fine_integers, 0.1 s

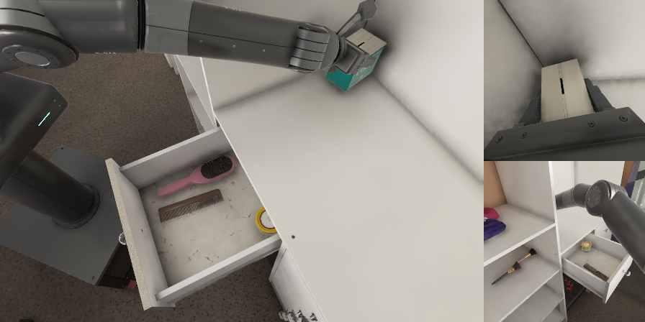R 866 472 886, 44 73 -52, 85 -53 -1, 72. Camera 815 -102 1336, -20 43 -88, 94 34 -5
86561,47166,88584,-20870,-11554,-11626,7185

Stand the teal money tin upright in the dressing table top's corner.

86552,48215,87645,-20862,-11528,-11659,6184
